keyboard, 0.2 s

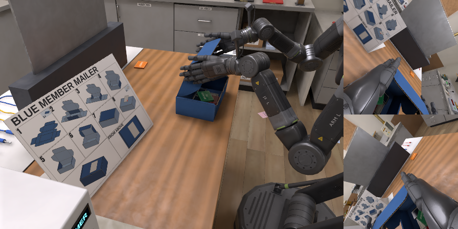R 156 409 1002, -72 13 -68, -59 39 70, 29, tips 55 104 74, 27 143 97, 5 152 104, -16 147 96, -40 123 85. L 125 410 911, -12 14 98, 90 -40 17, 30, tips 55 -104 74, 27 -143 96, 5 -156 99, -16 -149 92, -40 -123 85. Base. Camera 637, 0 59 81, 100 0 0

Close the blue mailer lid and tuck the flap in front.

R> d20 f15 s7 i2 j4 middle -1 0 -1 ring -1 0 0 L> d20 f16 s7 i1 j4 x1 middle 0 0 1 little -1 1 1
